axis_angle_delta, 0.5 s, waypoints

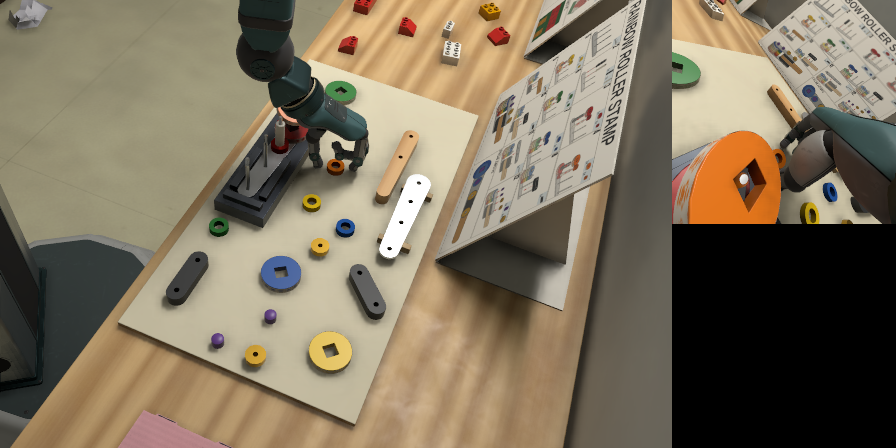R 529 -121 24, 0 0 -100, 96 -28 0, 25, tips 15 19 124, 15 75 125, 6 44 73. Base. Camera 289 -805 763, 22 59 -78, 97 -24 10

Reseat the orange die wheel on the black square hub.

position: -0.6 0.4 9.4; rotation: 0.57 0.27 -0.77 16.6; gripper: 4.7; thumb: 0.0 -1.5 0.0; index: 0.0 1.5 0.0
base: 0.0 0.0 0.0
